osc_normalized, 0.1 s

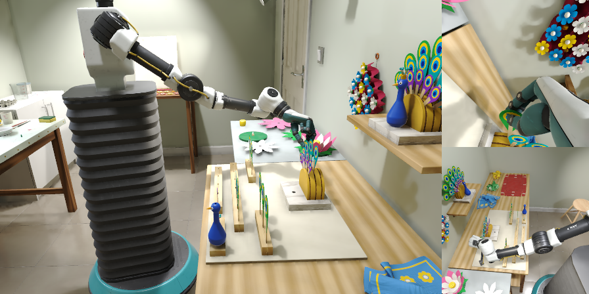R 664 -381 915, -3 -58 -81, 96 -24 14, 0, tips 15 39 124, 24 49 125, 7 51 125, -10 43 56, -22 42 51. Base. Camera 128 -1397 1332, 19 92 -35, 97 -22 -4

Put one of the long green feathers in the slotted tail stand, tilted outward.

[-0.006, -0.025, -0.011, 0.000, 0.000, 0.000, 1.00, 0.000, 0.000, 0.000, 0.000, 0.000, 0.000, 0.000, 0.000, 0.000, 0.000, 0.000, 0.000, 0.000, 0.000, 0.000, 0.000, 0.000, 0.000]
